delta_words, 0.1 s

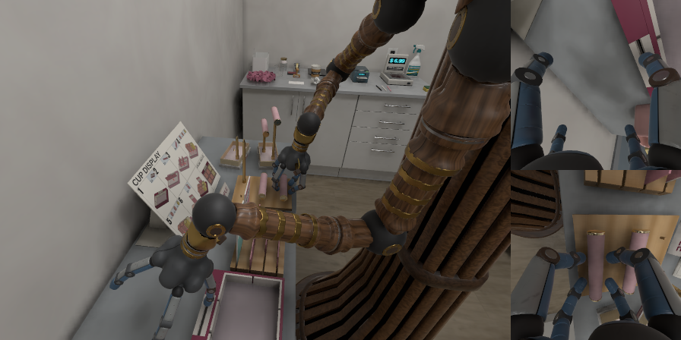R 131 669 876, -23 97 2, -63 -16 76, 60, tips 0 -39 179, 40 0 179, 0 40 179, -40 0 179. L -203 602 361, -47 88 -2, 88 47 10, 195, tips 0 110 179, 110 0 179, 0 -110 179, -110 0 179. Base. Camera 719, 1 56 83, 100 -2 0

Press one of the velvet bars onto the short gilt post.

R right 0 cw 1 close 8t500505500i496500500m500497500r506500500 L right 0m500500500r500500500 B500500500
